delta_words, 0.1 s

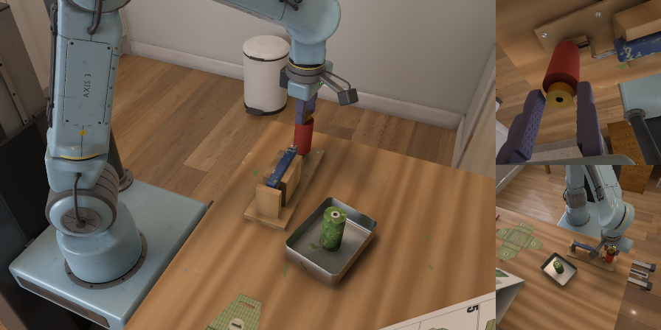R 96 479 664, -1 100 0, -53 -1 -85, 34. Camera 1419, -1 67 74, 100 1 0

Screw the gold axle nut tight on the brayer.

R right 3 away 4 close 34
